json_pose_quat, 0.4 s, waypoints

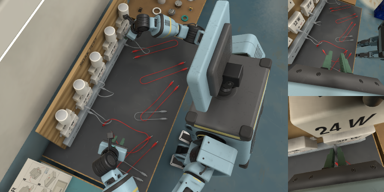R 639 -285 162, 49 -1 -87, 0 -100 1, 11. L 402 307 292, 7 -63 -77, -100 -9 -2, 24. Base. Camera 219 489 1446, 13 -34 -93, -92 -39 1
{"right": {"position": [0.639, -0.285, 0.162], "rotation": [0.005, 0.968, -0.001, 0.252], "gripper": 0.011}, "left": {"position": [0.402, 0.307, 0.292], "rotation": [0.221, 0.693, -0.637, 0.255], "gripper": 0.024}, "base": [0.000, 0.000, 0.000]}

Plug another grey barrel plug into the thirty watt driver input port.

{"right": {"position": [0.652, -0.286, 0.163], "rotation": [0.009, 0.963, 0.000, 0.269], "gripper": 0.000}, "left": {"position": [0.403, 0.307, 0.292]}}
